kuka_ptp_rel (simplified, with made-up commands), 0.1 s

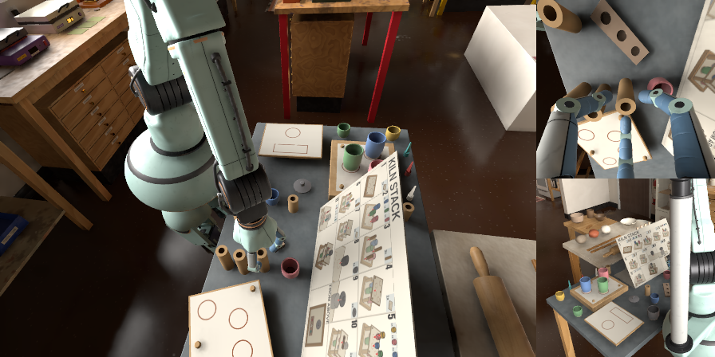R joints 45 29 127 10 21 -23, 264 -280 94, 0 0 -100, 85 -52 0, 44, tips 0 -30 147, 26 15 147, -26 15 146. Torso joints 312. Base. Camera 386 -554 705, -18 62 -76, 98 18 -9

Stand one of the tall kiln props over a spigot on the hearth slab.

PTP_REL {A1 -0.12, A2 0.53, A3 -0.09, A4 0.20, A5 -0.44, A6 -0.10}
GRIP(34.2)
SET_thumb({thumb_x 0.0, thumb_y 1.1, thumb_z 0.0})
SET_middle({middle_x 0.7, middle_y -1.4, middle_z 0.0})
